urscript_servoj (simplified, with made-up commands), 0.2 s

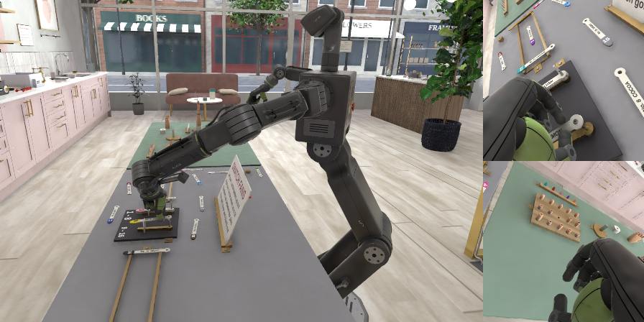R joints 88 88 -79 119 81 -63 22, 431 -367 268, 1 0 -100, 98 20 1, 8, tips 18 30 107, 18 63 108, 6 43 74, -10 41 66, -21 39 60. L joints 77 72 -110 60 148 -60 -95, 425 496 46, -6 -4 -100, -52 85 0, 1, tips 17 -34 107, 18 -57 108, 6 -44 67, -10 -41 59, -22 -41 54. Torso joints 460. Base. Camera -158 1262 561, 36 -88 -32, -92 -39 2
right: servoj([1.5285, 1.5406, -1.3721, 2.0761, 1.4138, -1.0920, 0.3802])
right: rq_move(233)
right: set_thumb([0.018, 0.030, 0.107])
right: set_index([0.018, 0.063, 0.108])
right: set_middle([0.006, 0.043, 0.074])
right: set_ring([-0.010, 0.041, 0.066])
right: set_little([-0.021, 0.039, 0.060])
left: servoj([1.3381, 1.2527, -1.9265, 1.0445, 2.5751, -1.0442, -1.6595])
left: rq_move(252)
left: set_thumb([0.017, -0.034, 0.107])
left: set_index([0.018, -0.057, 0.108])
left: set_middle([0.006, -0.044, 0.067])
left: set_ring([-0.010, -0.041, 0.059])
left: set_little([-0.022, -0.041, 0.054])
set_torso([0.460])
set_base([0.000, 0.000, 0.0000])

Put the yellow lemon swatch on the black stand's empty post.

right: rq_move(234)
right: set_thumb([0.018, 0.029, 0.107])
right: set_middle([0.006, 0.044, 0.074])
right: set_ring([-0.010, 0.041, 0.065])
right: set_little([-0.021, 0.039, 0.059])
left: servoj([1.3100, 1.2719, -1.9164, 1.0897, 2.5738, -0.9659, -1.6941])
left: rq_move(255)
left: set_thumb([0.017, -0.038, 0.105])
left: set_index([0.019, -0.054, 0.106])
left: set_little([-0.021, -0.040, 0.054])
set_base([0.000, 0.000, 0.0001])
